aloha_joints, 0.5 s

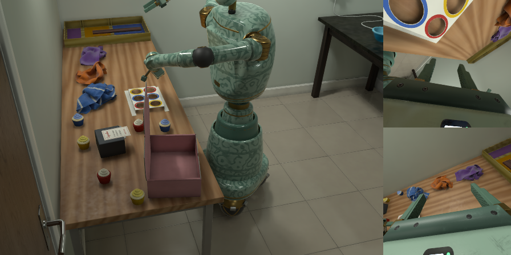R joints 88 128 -53 141 96 -61 -113, 366 -487 354, 84 -22 -50, -32 -94 -12, 110. L joints 106 10 -113 79 -41 50 39, 475 -118 133, -27 -71 -65, 38 -69 61, 54. Torso joints 278. Base. Camera 1173 1699 1083, -38 -74 -56, -89 45 1
[1.856, 0.173, -1.965, 1.380, -0.710, 0.878, 0.674, 0.49, 1.538, 2.228, -0.922, 2.457, 1.673, -1.057, -1.976, 1.00, 0.278, 0.000, 0.000, 0.000]

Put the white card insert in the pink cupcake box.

[2.087, 0.014, -2.225, 1.387, -0.966, 0.753, 0.791, 0.49, 1.538, 2.228, -0.923, 2.456, 1.674, -1.057, -1.977, 1.00, 0.278, 0.000, 0.000, 0.000]
